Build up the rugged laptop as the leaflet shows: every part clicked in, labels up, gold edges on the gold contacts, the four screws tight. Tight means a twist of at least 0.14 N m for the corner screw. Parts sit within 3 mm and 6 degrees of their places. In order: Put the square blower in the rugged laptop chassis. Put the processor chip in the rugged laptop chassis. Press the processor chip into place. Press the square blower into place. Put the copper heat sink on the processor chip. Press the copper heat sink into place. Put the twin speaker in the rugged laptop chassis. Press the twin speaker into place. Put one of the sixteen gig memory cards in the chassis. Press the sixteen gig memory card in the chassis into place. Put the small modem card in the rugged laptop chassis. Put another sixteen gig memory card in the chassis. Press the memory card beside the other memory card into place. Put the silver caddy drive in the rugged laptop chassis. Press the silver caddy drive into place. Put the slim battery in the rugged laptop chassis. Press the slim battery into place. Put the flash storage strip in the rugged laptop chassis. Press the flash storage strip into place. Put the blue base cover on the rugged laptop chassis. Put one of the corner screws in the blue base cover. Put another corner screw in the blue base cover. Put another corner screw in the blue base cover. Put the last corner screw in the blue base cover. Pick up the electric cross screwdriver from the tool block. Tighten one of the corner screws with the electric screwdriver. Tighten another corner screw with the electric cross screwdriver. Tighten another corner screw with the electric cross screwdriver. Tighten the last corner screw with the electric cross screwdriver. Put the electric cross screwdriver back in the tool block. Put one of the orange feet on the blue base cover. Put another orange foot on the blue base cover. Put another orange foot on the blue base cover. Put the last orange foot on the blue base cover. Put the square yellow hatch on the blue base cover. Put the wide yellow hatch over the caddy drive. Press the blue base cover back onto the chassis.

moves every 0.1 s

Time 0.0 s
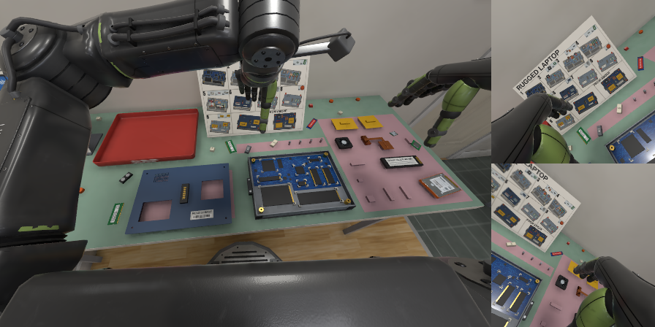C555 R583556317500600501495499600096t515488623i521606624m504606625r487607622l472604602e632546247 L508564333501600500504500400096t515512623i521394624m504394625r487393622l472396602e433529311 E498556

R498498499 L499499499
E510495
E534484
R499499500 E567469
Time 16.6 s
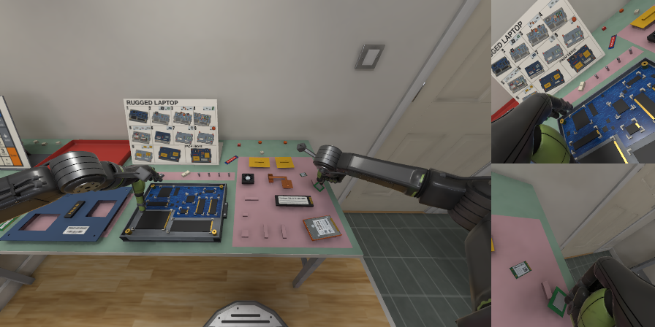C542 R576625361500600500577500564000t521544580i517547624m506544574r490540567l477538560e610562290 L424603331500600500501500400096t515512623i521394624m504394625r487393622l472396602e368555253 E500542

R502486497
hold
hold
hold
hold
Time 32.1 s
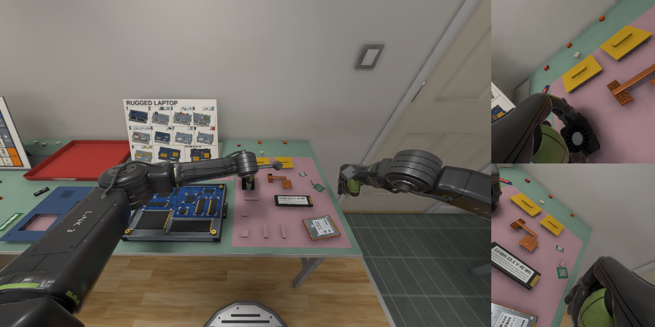C542 R573603332500600500499500600000t521544580i517547624m506544574r490540567l477538560e630553255 L502629365500600500505500400046t515481624i524421625m506420625r490460566l479461560e432571310 E500542

Lt500489498i499507499m500506499r500500499l500500499
Lt502473493i499515498m500514497r500500497l500500498
Lt504461485i498522496m499521494l501500497
Lt504460484r500500497
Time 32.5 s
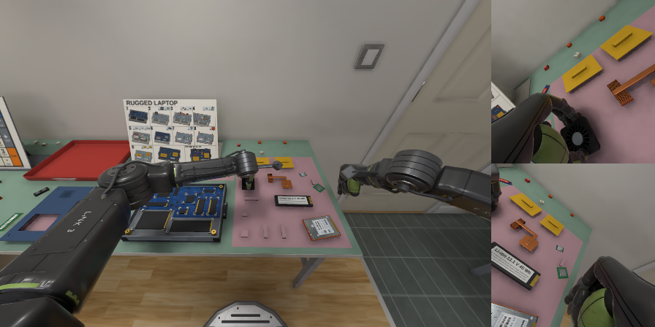C542 R573603332500600500499500600000t521544580i517547624m506544574r490540567l477538560e630553255 L502629365500600500505500400041t515479624i524424625m506423625r490460563l479461557e432571310 E500542

Lt505457483i498523495m499521494r500500497l501500497
Lt505457482r500500497
Lr500500497l500500498
Lt505456481i497521495r500500497l500500498
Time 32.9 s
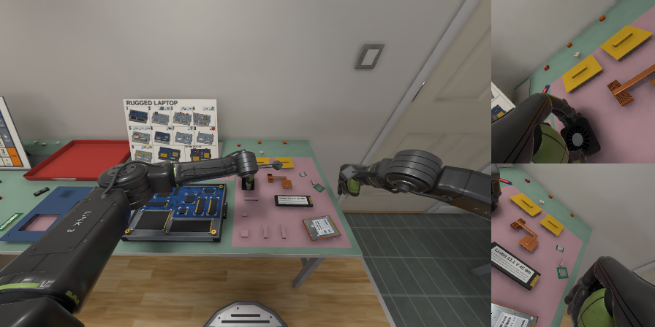C542 R573603332500600500499500600000t521544580i517547624m506544574r490540567l477538560e630553255 L502629366500600500505500400040t515479625i524425625m506424625r490460560l479461555e432571310 E500542

L499498499500502500500
L499493499500504500500t506456481r500499498l500499498
L497483499500508500500
L495474499500512500500
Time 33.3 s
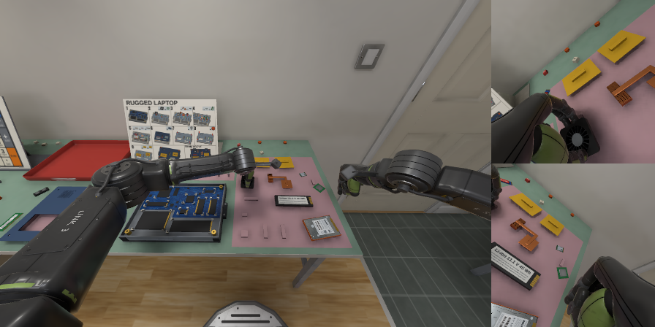C542 R573603332500600500499500600000t521544580i517547624m506544574r490540567l477538560e630553255 L501624365500600500496500400040t514479625i523425625m506424625r491459558l479460552e430570309 E500542

L482474497500518500500r499499499l500499499
L467479494500523500500
L454487492499525500500
L449494491499525499500t507456481r500499499l500499499e446491477
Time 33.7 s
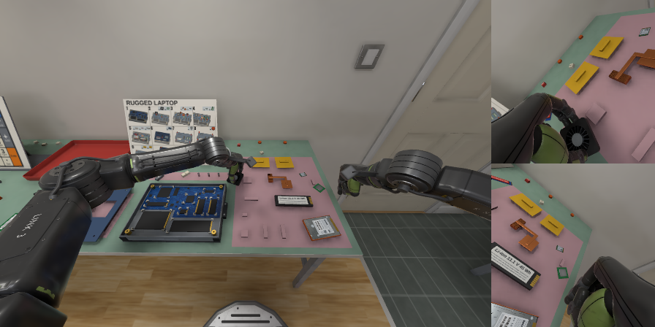C542 R573603332500600500499500600000t521544580i517547624m506544574r490540567l477538560e631553255 L487617363500600500463500407040t514479625i523425625m506424625r490459557l478459552e412565305 E500542

L448498491500525499500
L448499490500525499500
L448500490499525500500
L448500491499525500500
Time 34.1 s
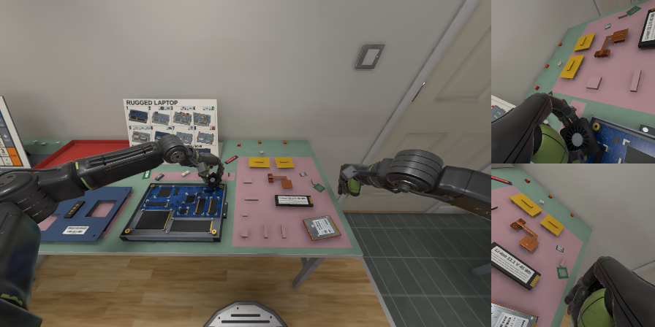C542 R574603332500600500499500600000t521544580i517547624m506544574r490540567l477538560e631553255 L464617359500600500432500426040t514479625i523425625m506424625r490458556l478458551e393562293 E500542

L448499491499525499500
L448499491500525500500
L448499491500526500500
L449500490499526500500
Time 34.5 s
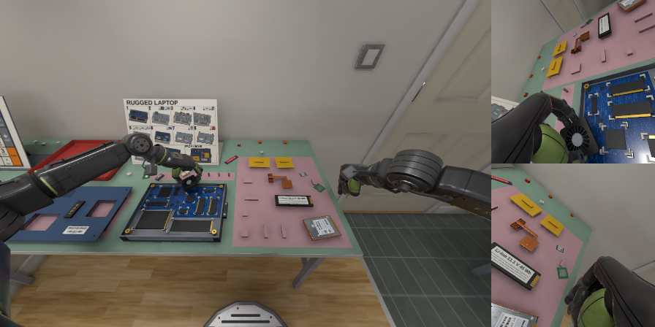C542 R574603332500600500499500600000t521544580i517547624m506544574r490540567l477538560e631553255 L442617356500600500410500456040t514479625i523425625m506424625r490458556l478458551e383564283 E500542

L449499491499525500500e494501492
L449499491500525500500e497498497
L454505492500525500500
L462513493500523500500
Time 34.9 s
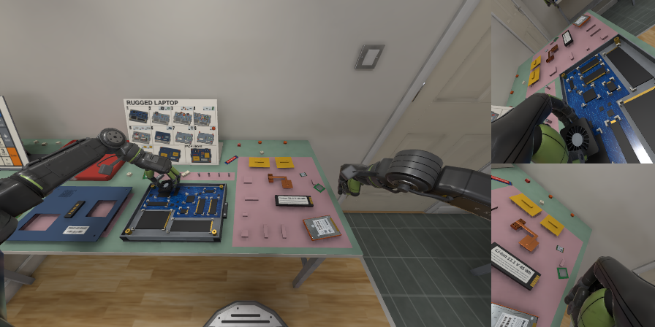C542 R574603332500600500499500600000t521544580i517547624m506544574r490540567l477538560e631553255 L422619352501600501400501491040t514479625i523425625m506424625r490458556l478458551e382565280 E500542

L478513495499516500500
L492505497t508456481r500499500
hold
hold
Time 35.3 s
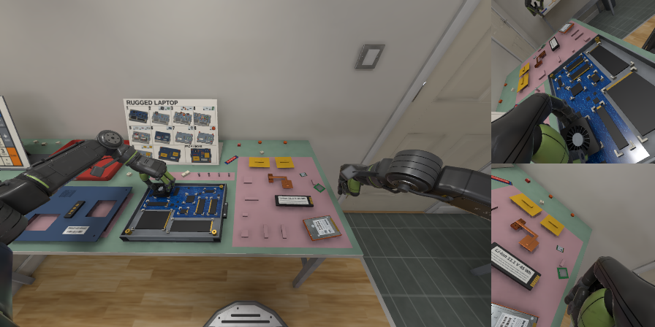C542 R574603332500600500499500600000t521544580i517547624m506544574r490540567l477538560e631553255 L418621351501600500400501500040t516480625i523425625m506424625r490457556l478458551e383566282 E500542

L500491500
L500484500
L500487500
hold
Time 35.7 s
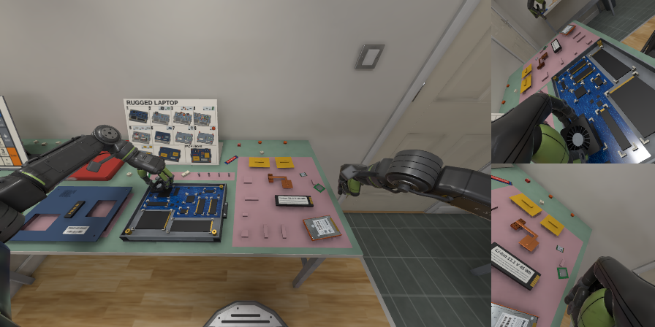C542 R574603332500600500499500600000t521544580i517547624m506544574r490540567l477538560e631553255 L418617352500600500400500500040t516480625i523425625m506424625r490457556l478458551e383565282 E500542

hold
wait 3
L501499498
hold
hold
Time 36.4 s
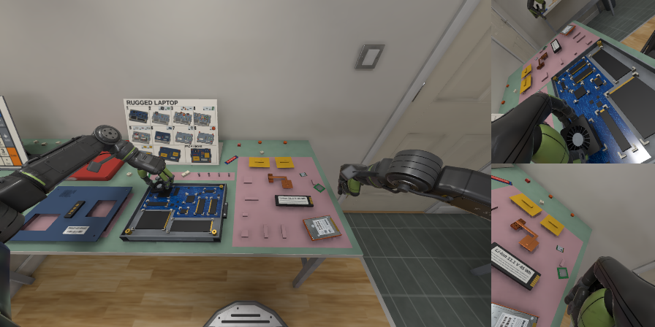C542 R574603332500600500499500600000t521544580i517547624m506544574r490540567l477538560e631553255 L418617351500600500400500500040t516480625i523425625m506424625r490457556l478458551e383565282 E500542

hold
Rt500500502i499504501
Rt499499514i498518504
Rt497483536i497538504
Rt495456541i498548501l501501500 Lt505456481
Rt495447526i499544496
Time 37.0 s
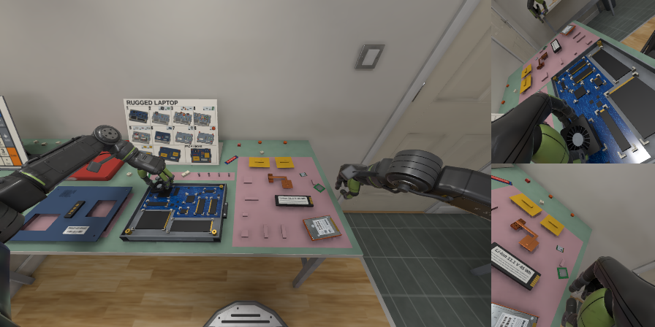C542 R574603332500600500499500600018t518528616i515579629m506544574r490540567l478538560e631553255 L418617351500600500400500500040t516480625i523425625m506424625r490457556l478458551e383565282 E500542

Rt497462507
Rt499482498l501500500
hold
Ri501502499
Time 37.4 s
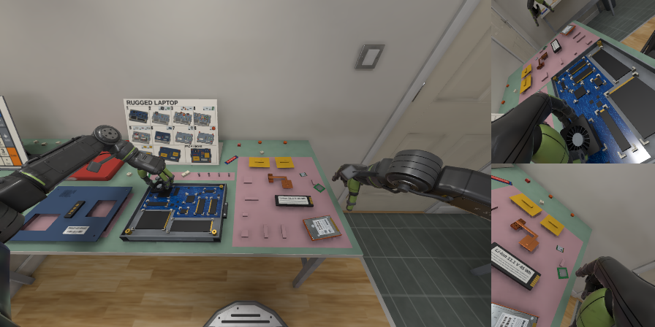C542 R574603332500600500499500600070t515489623i515604624m506544574r490540567l479539560e631553255 L418617351500600500400500500040t515480625i523425625m506424625r490457556l478458551e383565282 E500542

R501501502500502500500t500511501i500493501 L501498498500497500500
R502507514500512500500t500516500i500488501 L502495493500486500500
R503513526500521500500t500515497i500490500 L503491488500476501500
R504516532500524500500t500511491i500494498 L503490486501471501500
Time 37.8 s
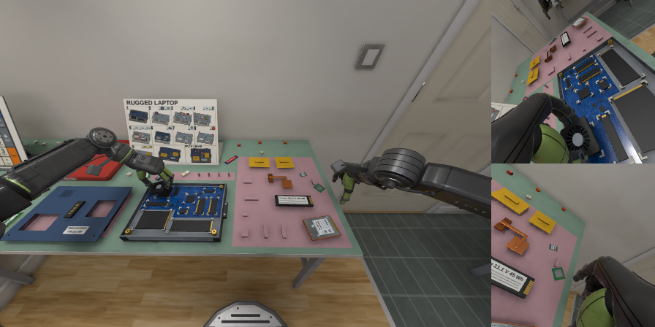C542 R574606338500600500516500599049t515504623i515591626m506544574r490540566l479539560e629554262 L419615349500600499402500481040t515480625i523425625m506424625r490457556l478458551e378564276 E500542

R505516533501525499500t501512484i500492489 L503489486501470500500
R505516532501525499500t501510486i501489482 L504489485500469499500e483489468
R504517532500525500500t500505492i501490485 L504490485500469500500e486487471
R504519529500525500500t499503498i500499501r500500499 L504490486500470500500
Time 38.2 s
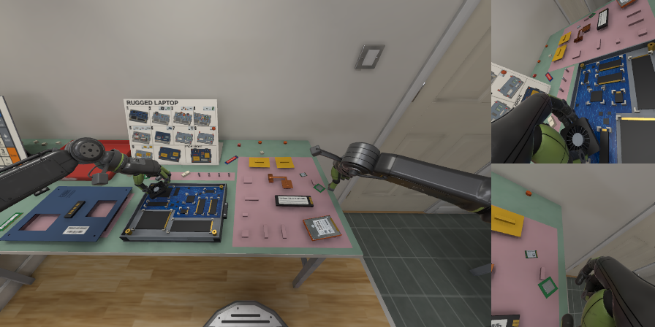C542 R576614353500600500550500586030t516516607i516578610m506544574r490540566l479539560e620557278 L420611343499600500420500440040t515480625i523425625m506424625r490457556l478458551e371559262 E500542

R504521525501525499500t501512497i501492502m500500498r500500497l500500498 L504489486500470500500
R503525518501524499500t500504499i501496496m500500499r500500499l500500499 L504489486500470500500
R502526512501521499500t501510497i503487489m500500498r500500498l500500498 L504489486500470500500
R501517505500513499500t501514496i503484488m500500497r500500497l501500497 L505489486500469500500t504456481m500519495
